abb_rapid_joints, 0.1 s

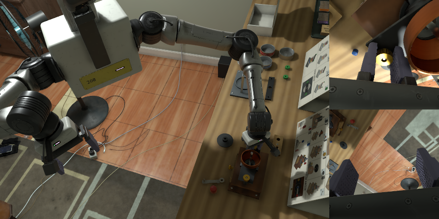R joints 110 40 -78 97 -75 97 60, 521 -168 587, 18 19 -96, 4 -98 -18, 94. L joints 61 59 -81 86 76 -73 -156, 522 421 135, 0 0 -100, -8 -100 0, 24. Torso joints 431. Camera 981 -41 1202, -60 17 -78, 42 90 -14
T_ROB_R: MoveAbsJ [110.2,39.9,-78.1,96.7,-74.7,97.5,60.1], vmax, fine, tool0;
T_ROB_R: g_MoveTo 94.0;
T_ROB_L: MoveAbsJ [61.3,59.3,-81.1,86.5,76.2,-73.0,-156.4], vmax, fine, tool0;
T_ROB_L: g_MoveTo 24.3;
Set_torso [431.4];

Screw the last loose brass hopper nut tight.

T_ROB_L: MoveAbsJ [61.3,59.3,-81.2,86.5,76.3,-72.9,-158.8], vmax, fine, tool0;
T_ROB_L: g_MoveTo 0.4;
